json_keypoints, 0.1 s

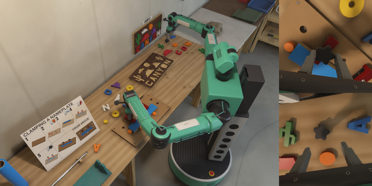R 398 -856 80, 1 1 -100, -48 -88 -1, 70. L 629 156 87, 2 0 -100, -1 -100 0, 43. Base. Camera 428 1086 1397, 9 -66 -75, -99 -14 0
{"right": {"points": [396.6, -856.6, 200.4, 419.6, -816.7, 80.9, 376.5, -895.2, 79.9]}, "left": {"points": [625.9, 156.4, 206.9, 628.6, 125.0, 86.9, 628.9, 187.9, 86.9]}, "base": [0.0, 0.0, 0.000]}

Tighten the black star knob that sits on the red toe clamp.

{"right": {"points": [396.7, -856.7, 200.3, 419.6, -816.8, 80.8, 376.5, -895.3, 79.9]}, "left": {"points": [626.3, 156.5, 206.1, 616.4, 134.7, 85.5, 641.4, 181.9, 86.8]}, "base": [0.1, -0.1, 0.000]}
